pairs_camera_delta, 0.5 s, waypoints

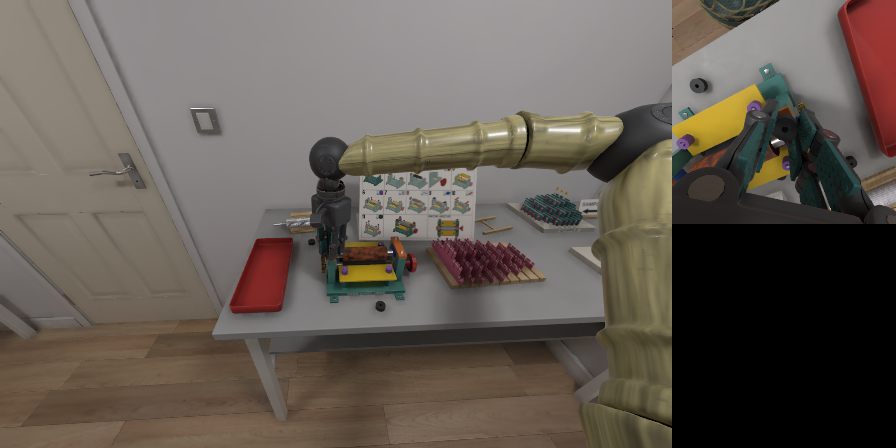R -11 61 584, 0 83 55, -76 -36 54, 23. Base. Camera 510, 0 -83 -55

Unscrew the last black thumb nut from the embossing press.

position x=-1 y=-2 z=-2 rotation rx=+0.1 ry=-50.8 rz=-33.7 grip=-23 | base forward=+0 left=+0 turn_left=+0.0
